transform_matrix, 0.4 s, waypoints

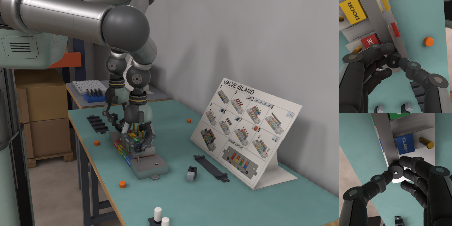R 395 -145 97, 0 1 -100, 98 19 0, 14, tips 0 -12 142, 23 14 146, 0 19 147, -23 14 146. L 311 70 96, 0 0 -100, -100 8 0, 17, tips 0 14 143, 23 -11 145, 0 -21 147, -23 -11 145. Base. Camera 398 -1098 534, 10 94 -32, 100 -9 4
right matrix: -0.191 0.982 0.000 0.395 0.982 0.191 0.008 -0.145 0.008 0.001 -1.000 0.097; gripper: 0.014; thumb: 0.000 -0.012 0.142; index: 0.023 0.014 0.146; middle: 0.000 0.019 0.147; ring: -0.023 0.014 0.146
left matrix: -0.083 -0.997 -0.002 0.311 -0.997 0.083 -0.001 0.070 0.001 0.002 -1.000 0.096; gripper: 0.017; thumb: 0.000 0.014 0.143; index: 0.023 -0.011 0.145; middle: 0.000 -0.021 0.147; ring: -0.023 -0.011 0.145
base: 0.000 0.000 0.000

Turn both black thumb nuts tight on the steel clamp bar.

right matrix: -0.199 0.980 -0.005 0.394 0.980 0.199 0.001 -0.145 0.002 -0.005 -1.000 0.093; gripper: 0.016; thumb: 0.000 -0.014 0.142; index: 0.023 0.016 0.145; middle: 0.000 0.020 0.146; ring: -0.023 0.016 0.145
left matrix: -0.078 -0.997 0.000 0.313 -0.997 0.078 0.005 0.072 -0.005 0.000 -1.000 0.093; gripper: 0.033; thumb: 0.000 0.027 0.145; index: 0.023 -0.025 0.147; middle: 0.000 -0.025 0.147; ring: -0.023 -0.024 0.147
